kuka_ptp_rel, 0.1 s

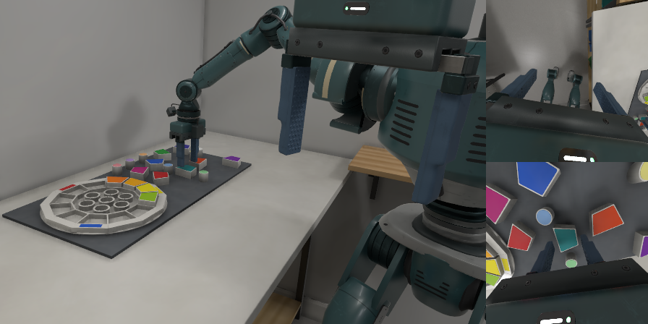R joints 41 120 -93 84 126 -51 24, 102 -697 836, 1 1 -100, -96 -28 -1, 51. L joints 122 16 -99 75 -60 98 -121, 478 51 1126, 0 0 -100, 0 -100 0, 110. Torso joints 351. Base. Camera 734 198 1215, -66 -68 -32, -73 67 7

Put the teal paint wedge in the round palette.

R: PTP_REL {A1 0.10, A2 -0.36, A3 -0.41, A4 -0.18, A5 0.04, A6 0.36, A7 -0.05}
